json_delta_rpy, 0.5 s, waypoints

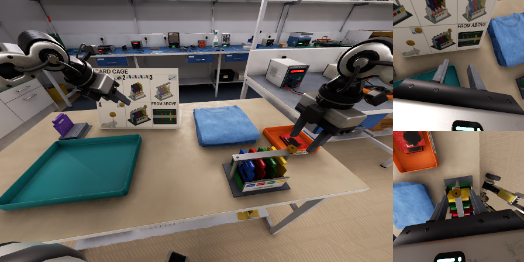R 462 -198 182, 3 0 -100, -89 -46 -3, 50. L 463 398 224, 58 -5 -81, -8 -100 0, 44. Base. Head 16 40. Camera 122 23 443, 74 20 -64, 27 -96 0

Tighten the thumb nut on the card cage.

{"right": {"position": {"x": -45.1, "y": -90.8, "z": 33.5}, "rotation": {"roll": 1.6, "pitch": -18.2, "yaw": -0.3}}, "left": {"position": {"x": -0.3, "y": -0.6, "z": 0.1}}, "base": {"forward": -0.1, "left": 0.0, "turn_left": 0.0}, "head": {"pan": -0.1, "tilt": 0.0}}
